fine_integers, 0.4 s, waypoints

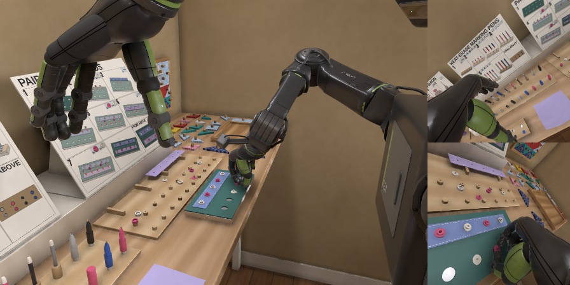R 420 -225 13, 0 0 -100, 66 -76 0, 3, tips 18 34 106, 19 58 108, 7 44 66, -10 42 58, -21 41 53. L 423 285 327, 0 0 -100, -100 0 0, 96, tips 15 12 123, 21 -106 124, 4 -106 125, -13 -107 122, -28 -104 102. Base. Camera 214 566 435, 31 -89 -34, -94 -33 0
41986,-22487,1329,29396,10969,-48,253,1786,3354,10627,1886,5797,10812,658,4418,6564,-976,4173,5829,-2148,4120,5297,42339,28515,32681,22201,-22198,-6,9600,1503,1197,12309,2111,-10565,12424,401,-10619,12530,-1255,-10691,12154,-2815,-10437,10222,0,0,0

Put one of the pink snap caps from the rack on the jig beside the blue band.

41991,-22508,1258,29358,11152,-54,323,1786,3203,10631,1883,5847,10811,659,4426,6566,-982,4188,5813,-2119,4122,5288,42377,28532,32661,22207,-22205,-4,9600,1500,1196,12309,2112,-10565,12424,401,-10619,12530,-1257,-10691,12154,-2816,-10436,10223,-18,-18,-3
